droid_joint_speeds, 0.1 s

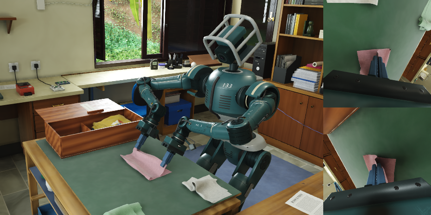R joints 76 49 -96 123 38 -74 -7, 475 -165 59, 58 1 -81, -81 -1 -58, 1. L joints 83 25 -103 114 41 -81 8, 470 53 57, 58 1 -82, 82 1 58, 2. Torso joints 350. Base. Camera 1230 1089 764, -55 -77 -32, -82 57 3

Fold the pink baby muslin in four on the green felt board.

[-0.09, 0.01, -0.05, 0.02, -0.12, 0.02, 0.06, 0.99, -0.08, -0.01, -0.06, 0.03, -0.14, -0.02, 0.09, 1.00, 0.000, 0.000, 0.000, 0.00]
